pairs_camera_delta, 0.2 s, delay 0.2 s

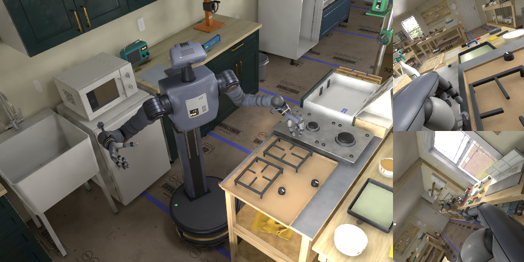R -298 97 1527, 95 3 -31, -26 64 -72, 96, tips 15 -12 123, 21 106 124, 4 106 125, -13 107 122, -28 104 102. L 577 21 1942, 19 93 30, -76 -5 64, 8, tips 15 -30 123, 16 -62 124, 6 -43 72, -10 -40 64, -21 -39 58. Base. Camera 2269, -11 -76 -63

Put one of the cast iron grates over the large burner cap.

R: position x=+0 y=+0 z=+0 | L: position x=-11 y=+15 z=-3 rotation rx=+0.2 ry=+2.9 rz=+0.4 grip=+6 thumb thumb_x=+0 thumb_y=+4 thumb_z=+1 index index_x=-1 index_y=-4 index_z=+1 middle middle_x=+0 middle_y=+0 middle_z=+3 ring ring_x=+0 ring_y=+0 ring_z=+3 little little_x=+0 little_y=+0 little_z=+2
